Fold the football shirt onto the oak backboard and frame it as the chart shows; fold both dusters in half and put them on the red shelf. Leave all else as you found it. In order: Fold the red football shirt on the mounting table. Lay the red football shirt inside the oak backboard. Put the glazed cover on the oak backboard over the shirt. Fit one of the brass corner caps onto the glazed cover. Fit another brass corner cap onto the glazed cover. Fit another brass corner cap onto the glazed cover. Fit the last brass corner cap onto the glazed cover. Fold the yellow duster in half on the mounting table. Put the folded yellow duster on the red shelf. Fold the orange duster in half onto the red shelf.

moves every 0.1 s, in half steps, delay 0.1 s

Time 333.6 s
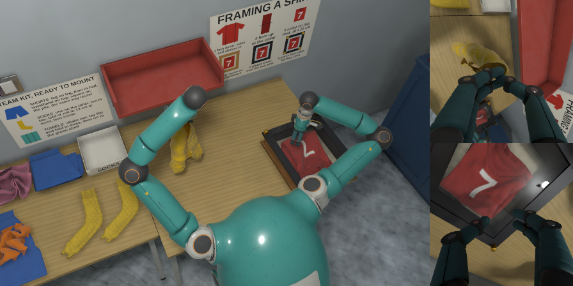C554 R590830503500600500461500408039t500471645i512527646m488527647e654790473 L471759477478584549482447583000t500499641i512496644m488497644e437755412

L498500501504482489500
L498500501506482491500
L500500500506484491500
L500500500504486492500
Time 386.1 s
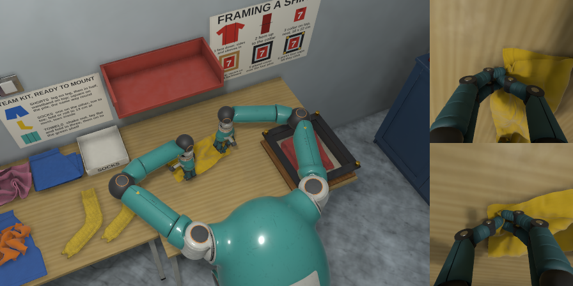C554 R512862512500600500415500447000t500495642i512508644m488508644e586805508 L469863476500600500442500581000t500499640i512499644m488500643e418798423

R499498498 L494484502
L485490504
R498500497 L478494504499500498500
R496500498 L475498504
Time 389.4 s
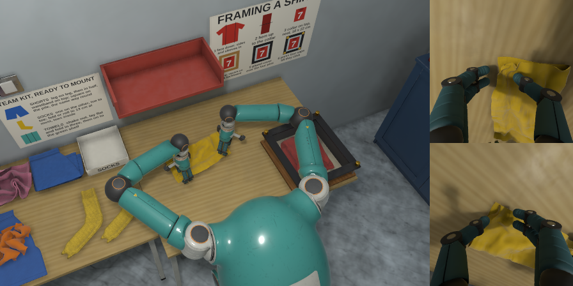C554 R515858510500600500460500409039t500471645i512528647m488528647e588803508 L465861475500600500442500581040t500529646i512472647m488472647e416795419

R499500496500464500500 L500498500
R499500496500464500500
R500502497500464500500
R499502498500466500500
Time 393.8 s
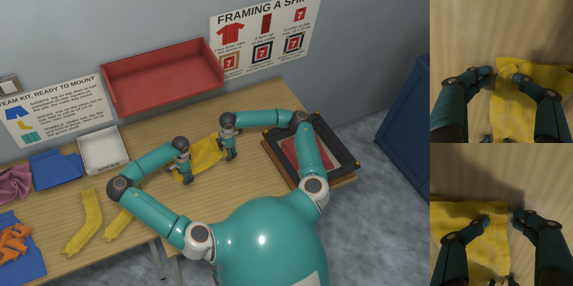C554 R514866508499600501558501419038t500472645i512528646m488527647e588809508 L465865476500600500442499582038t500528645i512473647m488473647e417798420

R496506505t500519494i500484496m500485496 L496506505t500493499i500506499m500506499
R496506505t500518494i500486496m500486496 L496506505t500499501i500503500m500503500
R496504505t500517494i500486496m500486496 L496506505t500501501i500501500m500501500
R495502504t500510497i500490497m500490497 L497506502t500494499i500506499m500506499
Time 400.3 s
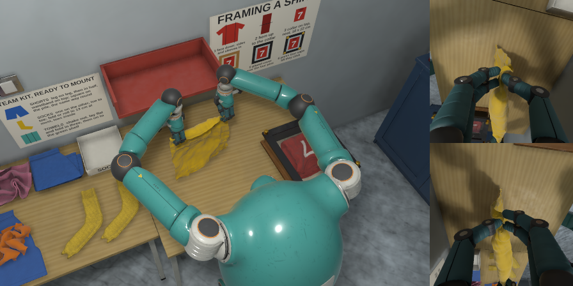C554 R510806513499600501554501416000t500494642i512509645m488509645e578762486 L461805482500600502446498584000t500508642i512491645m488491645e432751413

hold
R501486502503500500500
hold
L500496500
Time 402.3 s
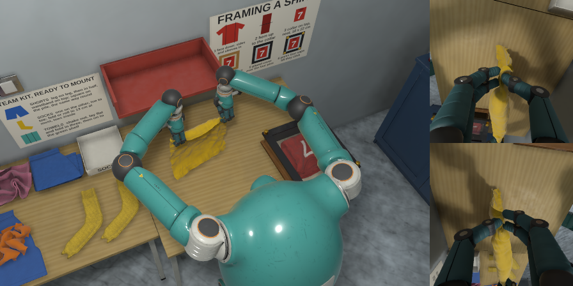C554 R510808513500600500553500415000t500494642i512509645m488509645e577764487 L461807482500600500446500584000t500508642i512491645m488491645e432752413

R508454494510504507500 L500452503511504504500
R508452494512506506500e528470507 L499452506512506506500
R507446492513506508500e528456507 L499446508513506508500
R508438494514506509500 L499438508516506508500
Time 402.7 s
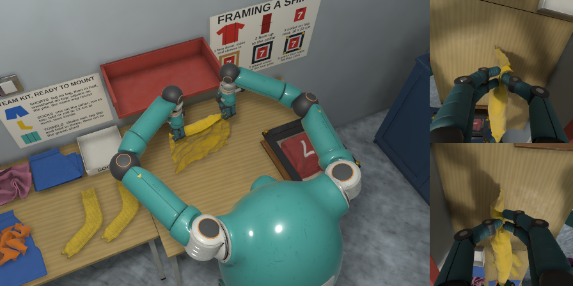C554 R512799512496600508550508414000t500494642i512509645m488509645e582760488 L461798483496600508450492586000t500508642i512491645m488491645e431748412

R509430496517508510500i500484493 L499430508517508510500
R509424496517510510500 L499424508518510511500
R509416496520510510500e523446498 L498416511521510512500
R508410497521508512500t500517491e527432492 L498410514523508510500
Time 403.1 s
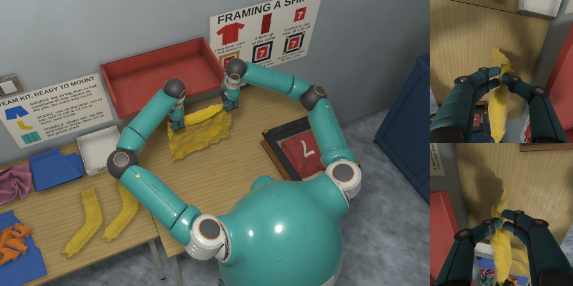C554 R513784511490597521544523413000t500494642i512509645m488509645e588751489 L460783486490597521456477587000t500508642i512491645m488491645e431741409

R507404500522506513500m500483493e523438490 L498404514524506512500i500516493m500515493
R505402504524502512500e517448490 L498400514524502512500
R503404508524500512500i500484492m500483492 L499404516523500510500
R503402510524500512500t500518490i500483492 L499402516524500512500t500482490m500515493
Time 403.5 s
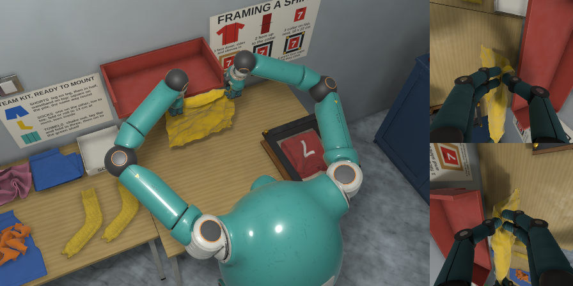C554 R514763512483591538538541417000t500493642i512509645m488509646e592738487 L460762489483591538462458583000t500508643i512491645m488491645e432732406

R502402513523500510500 L499404516524500512500
R500408513523500510500 L499408516523500510500
R498416514522500509500 L499416516522500509500
R498422517519500508500 L501422514519500508500
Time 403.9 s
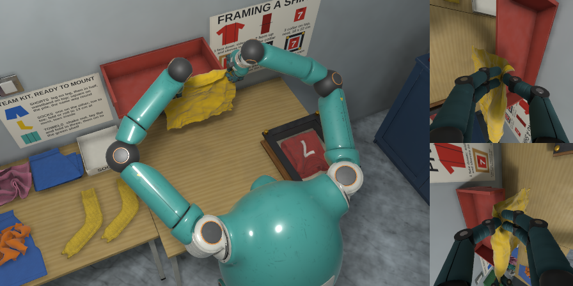C554 R514742515476581553534558426000t500493643i512508645m488508646e594729484 L459741493476581553466442574000t500508643i512492645m488491645e435724405

R498430517517500510500 L501430514517500510500m500515493
R496438515516500508500 L501438512516500508500
R498446514515500506500 L500446510515500506500
R497450512514500505500 L499450508514500505500
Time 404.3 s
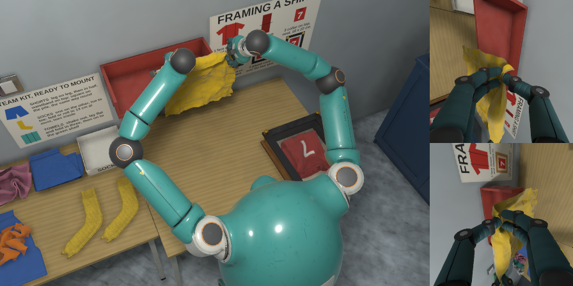C554 R514726519471572563530569434000t500493643i512508645m488508646e593723481 L459725496471572563470431566000t500508643i512492645m488492645e439719405

R497456512512500506500 L499456508511500504500i500516492
R496462511509500506500 L502462509509500506500
R498478507505500504500 L501478504
L501494502503500500500
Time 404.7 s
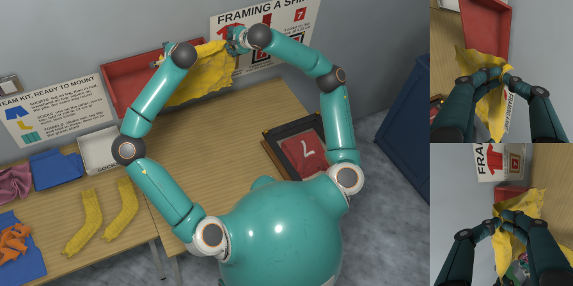C554 R513716521469565569527576441000t500493643i512508645m488508646e592720479 L459715498469565569473424559000t500508643i512492645m488492645e441715405

hold
R500500500
hold
hold
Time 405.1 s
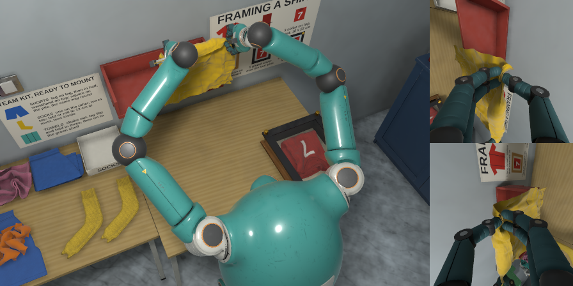C554 R513715522468564569527576441000t500493643i512508645m488508646e592720479 L459714498469564570473424559000t500508643i512492645m488492645e441715405

B500504500
B500511500
B501519500
L492500496 B501525501
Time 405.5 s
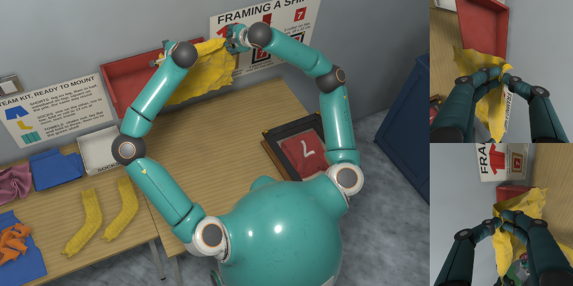C554 R512715521468564569526576441000t500493643i512508645m488508646e591720478 L458714498469564570473423559000t500508643i512492645m488492645e439715404

B501530501
B501531501
B501529501
B501525500
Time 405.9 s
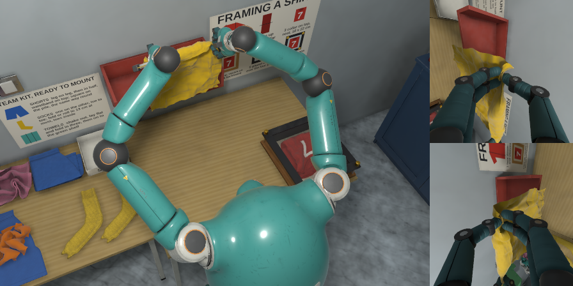C554 R500715516468564569527576441000t500493643i512508645m488508646e579720474 L446714492469564570473424559000t500508643i512492645m488492645e428715399

B501519500
B501512500
hold
hold
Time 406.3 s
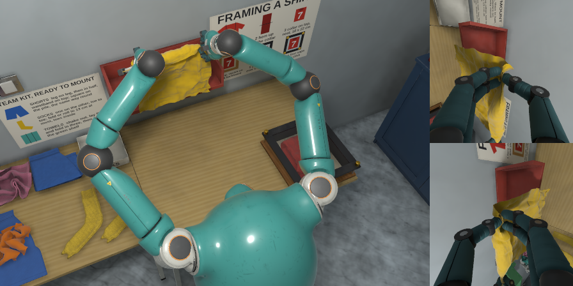C554 R491715513468564569527576441000t500493643i512508645m488508646e571720471 L437714489469564570473423558000t500508643i512492645m488492645e420715396

hold
hold
hold
hold
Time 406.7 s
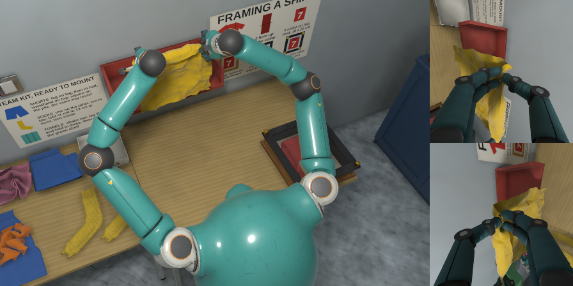C554 R492715513468564569527576441000t500493643i512508645m488508646e571719471 L438714489469564570473423559000t500508643i512492645m488492645e420715396

hold
hold
hold
hold
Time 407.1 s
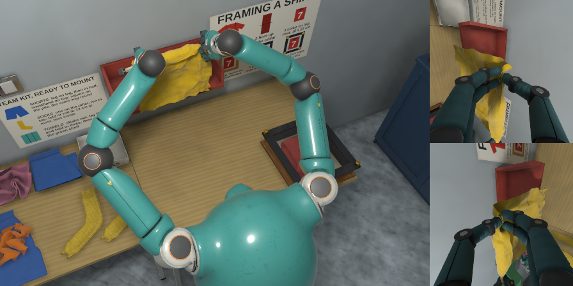C554 R492715513468564569527576441000t500493643i512508645m488508646e571720471 L438714489469564570473423558000t500508643i512492645m488492645e420715396

hold
hold
hold
R497504510501500502500 L497502510501500502500
R492508519504500502500 L492504519504500502500
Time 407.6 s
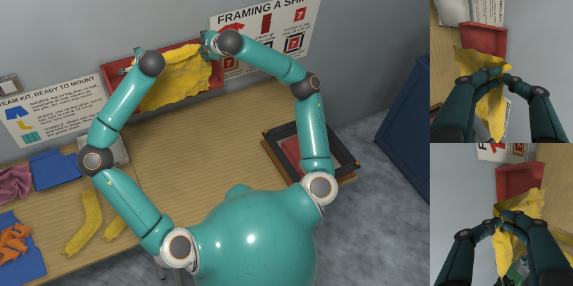C554 R491715513468564569527576441000t500493643i512508645m488508646e571720471 L437714489469564570473423558000t500508643i512492645m488492645e420715396

R488514527504500502500 L488506527504500502500
R486516528504500502500 L486508528504500502500
R486516528506500501500 L487510530504500502500
R486518531507500502500 L486512531507500502500
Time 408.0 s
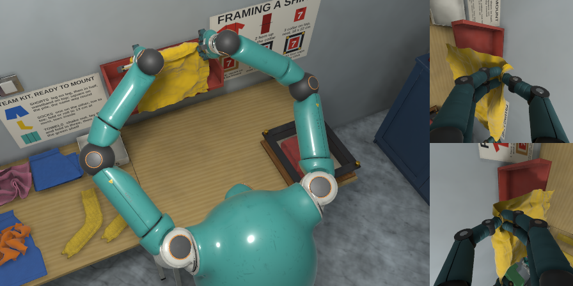C554 R489718518467562571526578443000t500493643i512508645m488508646e570722472 L435715494468562571474422556000t500508643i512492645m488492645e420717398

R485522536505500504500 L484514535508500504500
R483526540508500504500 L482518539508500504500
R480530540508500504500 L481522542507500502500
R480536543508500504500 L481526544507500502500
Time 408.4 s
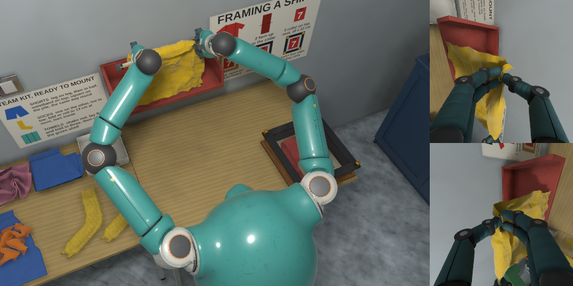C554 R486722526466558574524582448000t500493643i512508645m488508646e569726474 L432718502466558574476418552000t500508643i512492645m488492645e420720400

R478538544508500504500 L481534544507500502500
R479542546505500504500 L481540544507500502500
R479546546505500504500 L479546546508500504500
R478550544505500504500 L479550546508500504500
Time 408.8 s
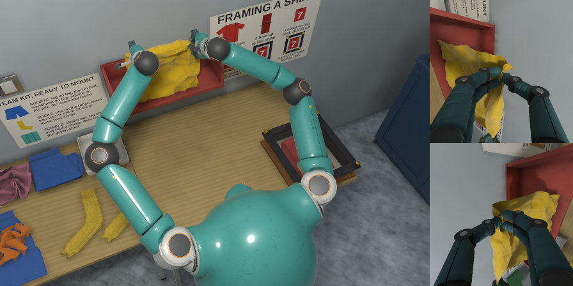C554 R481730536465553577522585452000t500493643i512508645m488508646e567732476 L427725512465554577477416549000t500508643i512492645m488492645e421725404

R478550544507502502500 L478552544507500502500
R480544543508502504500 L480550543507500502500
R480544543506500505500 L481546542507500502500
R481540542505500504500 L483542540507500502500
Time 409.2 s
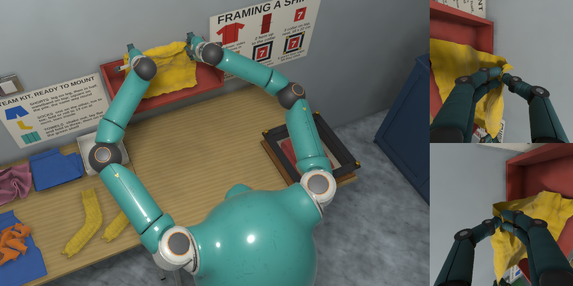C554 R477740544465549579521587455000t500493643i512508645m488508646e563739477 L423735520464549579479413545000t500508643i512492645m488492645e421732409

R482538536507500502500 L485538539505500504500
R484534535507500502500 L484536535505500504500
R486532531504500502500 L486532531
R488526527504500502500 L486530528506500501500
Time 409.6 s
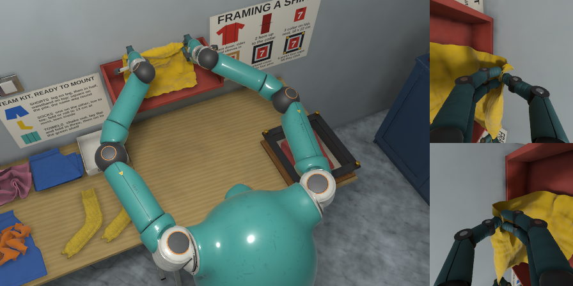C554 R473749554463544582519590460000t500493643i512508645m488508645e559744478 L419745530463545581482411541000t500508643i512492645m488492645e423738413

R488524524504500502500 L489524526
R490522523504500502500 L490524523504500502500
R490518520 L492520519
R492516516501500502500 L492518516503500500500
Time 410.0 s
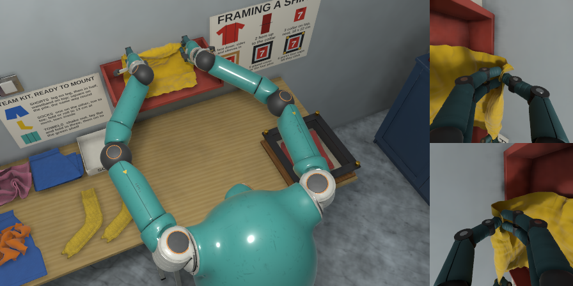C554 R471755560463542583518591462000t500493643i512508645m488508645e556748477 L416750536462542583482409538000t500508643i512492645m488492645e426742416

R496510511501500502500 L496510511
L500504503501500502500
L500500500
hold
